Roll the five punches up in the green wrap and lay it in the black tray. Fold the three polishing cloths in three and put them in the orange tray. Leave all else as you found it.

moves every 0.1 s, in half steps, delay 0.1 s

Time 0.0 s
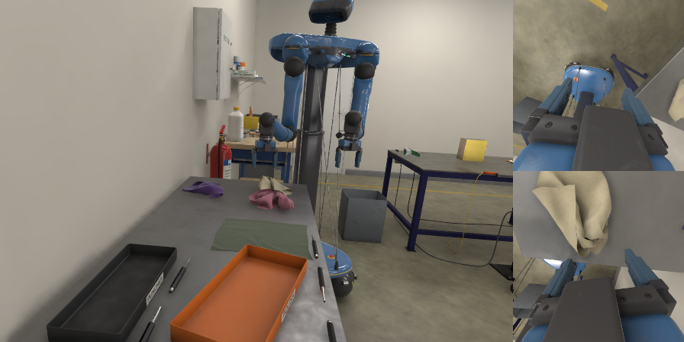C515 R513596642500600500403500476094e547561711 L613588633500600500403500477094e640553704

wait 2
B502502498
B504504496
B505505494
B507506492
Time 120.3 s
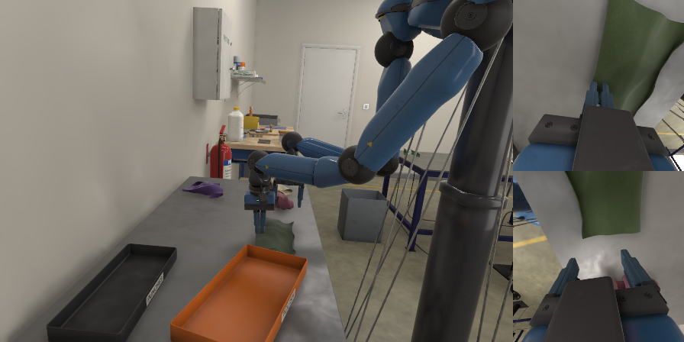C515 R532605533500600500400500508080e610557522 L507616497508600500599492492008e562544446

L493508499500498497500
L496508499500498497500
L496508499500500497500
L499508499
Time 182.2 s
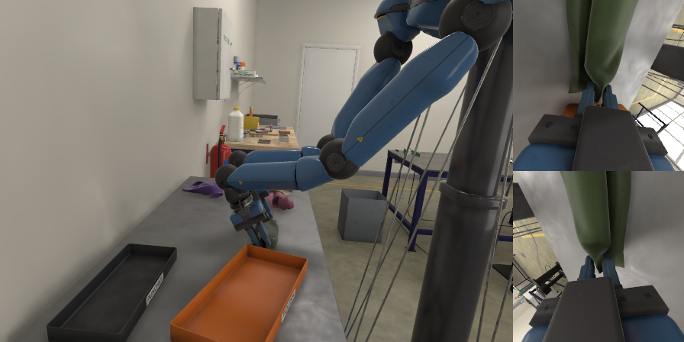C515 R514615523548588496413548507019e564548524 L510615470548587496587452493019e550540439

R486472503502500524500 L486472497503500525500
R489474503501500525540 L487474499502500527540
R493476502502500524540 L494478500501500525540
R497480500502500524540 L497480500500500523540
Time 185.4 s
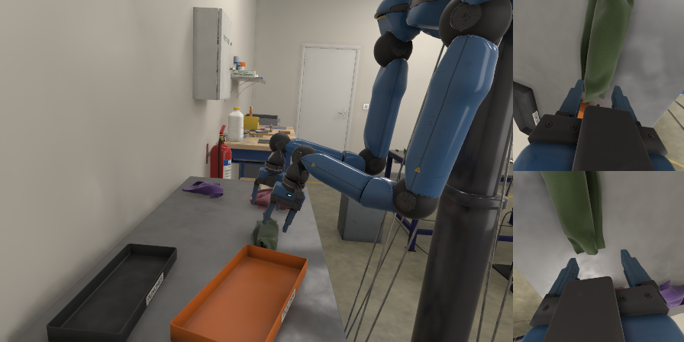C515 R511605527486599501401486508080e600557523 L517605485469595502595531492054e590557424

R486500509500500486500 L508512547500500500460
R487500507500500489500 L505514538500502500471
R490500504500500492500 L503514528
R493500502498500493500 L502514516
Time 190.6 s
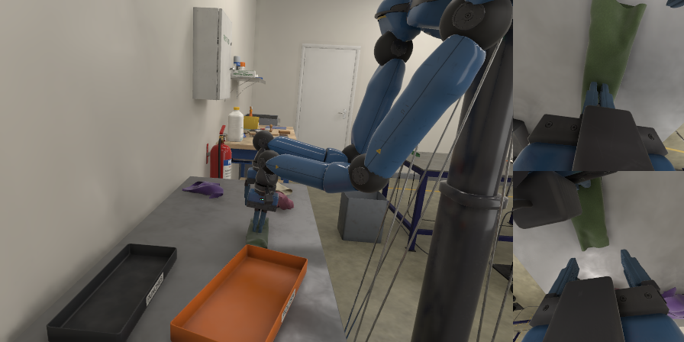C515 R506605529499600500400499508080e586555524 L504615497490599501599510492008e569548442

L487500502500500494500
L487502502
L489502500500500497500
L489502500500500497500
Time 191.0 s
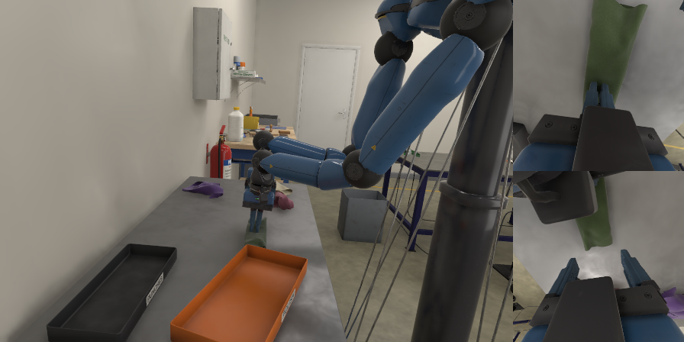C515 R506605529499600500400499508080e586555524 L502615498493600501599507492008e565546444

L492502500500500497500
L494502500500500497500
L494502500500500497500
L494502500
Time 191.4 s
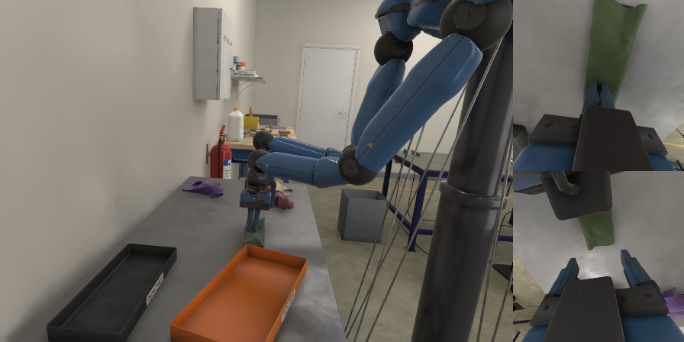C515 R506605529499600500400499508080e586555524 L500615498496600501600504492008e562544446

hold
L497504500
hold
hold
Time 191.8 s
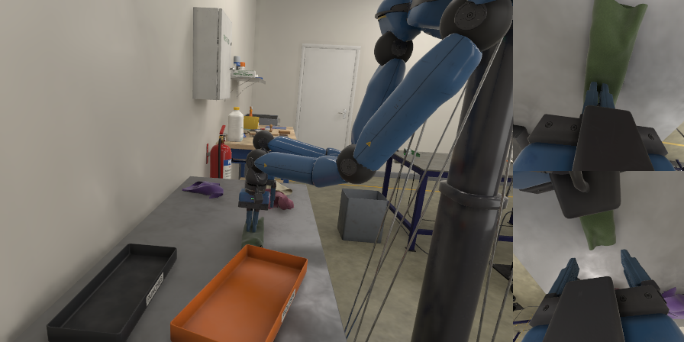C515 R506605529499600500400499508080e586555524 L500616498496600501600504492008e562544446

hold
hold
L500504500499500499500
L497504500
hold
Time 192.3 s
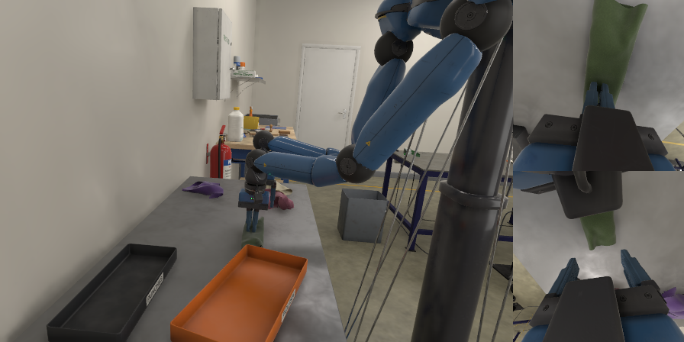C515 R506605529499600500400499508080e586555524 L500616498497600500600503492008e561544446

L494504500501500499500
L492506500
L489506500
L489506500499500499500
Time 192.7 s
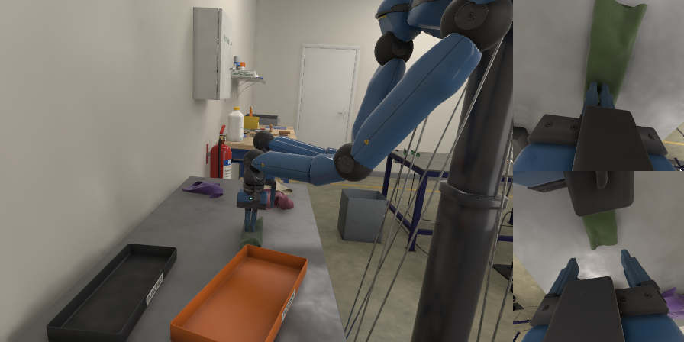C515 R506605529499600500400499508080e586555524 L498616498498600501600502492008e559542447

L487506499
L486506500500500497500
L486506500500500497500
L486506500500500497500
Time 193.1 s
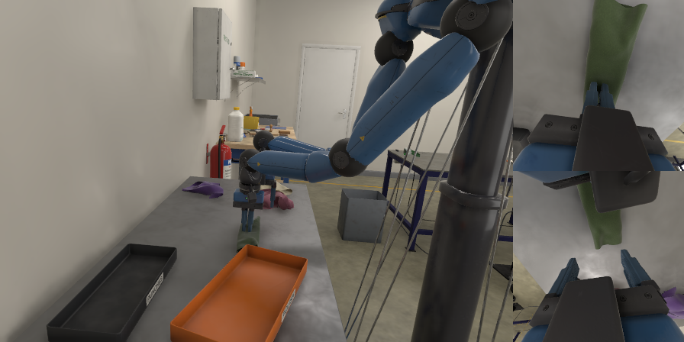C515 R506605529499600500400499508080e586555524 L496616498500600500600500492008e557541448

L486504500500500497500
L486504500500500497500
L486504500500500497500
L486506500
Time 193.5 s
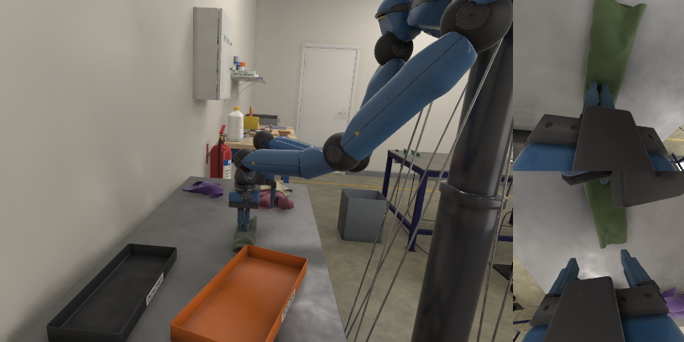C515 R506605529499600500400499508080e586555524 L493616498502600500600498492008e553538450

L487504499499500499500
L490504499
L490504499499500499500
L492504500
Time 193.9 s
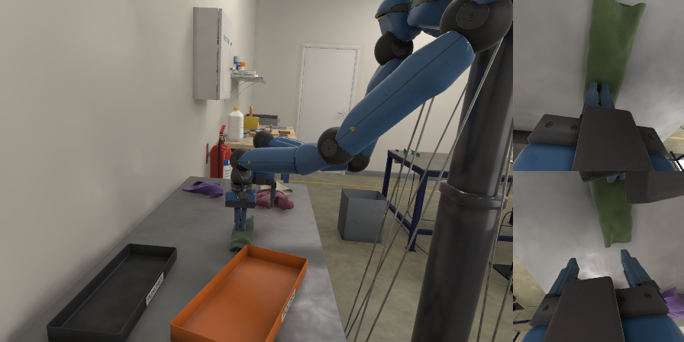C515 R506605529499600500400499508080e586555524 L491616498503600500600497492008e550534452

L494506500
hold
hold
hold
R494500500501500499506 L499496499
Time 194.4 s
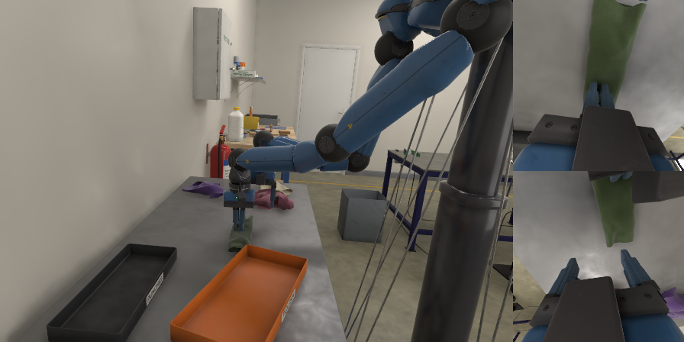C515 R506605529499600500400499508080e586555524 L490616498503600500600497492008e548533453

R492500500 L499484496500502503500
R489500497 L499474496501502504500
R490500496 L501470493501500504540
R490500496 L504474487500500503540
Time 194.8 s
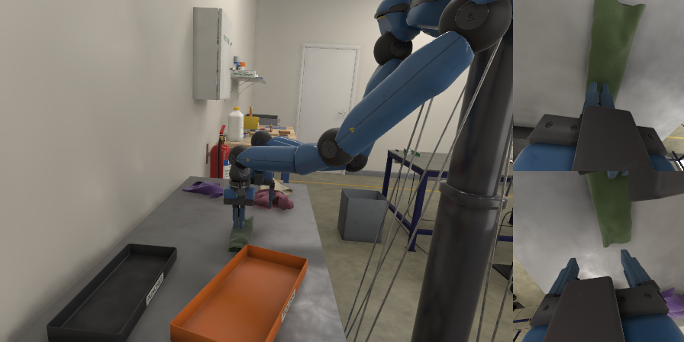C515 R504605529500600500400500508083e584555524 L489613498502600500600498491008e551536451

R490500496 L507482479500500500540
R489502495 L506484467500500500540
R487502493 L506486459500500500540
R487500493 L509490453500500500540
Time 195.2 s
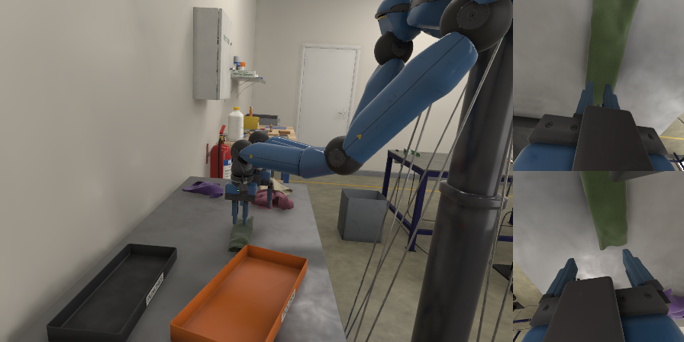C515 R502605528500600500400500508086e582555524 L490608493500600500600500491028e554540446

R489502492 L509492450500500500540
R489502492 L509494450499500499538
R489500492 L509496453
R490504493 L508502455
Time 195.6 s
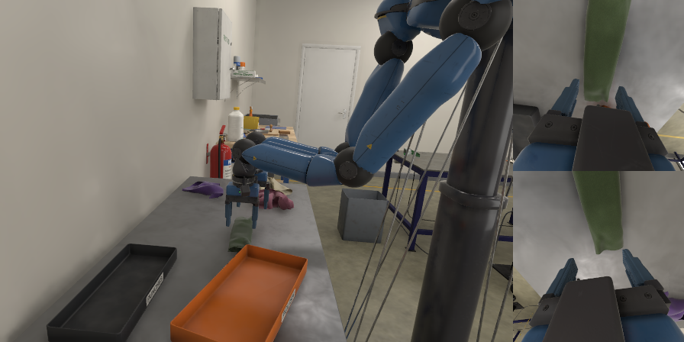C515 R499606526500600500400500508086e578554523 L492606481501600500600499491084e560546438

R491506492 L508508457
R491504492 L505510463
R493504493 L505508472
L504504484
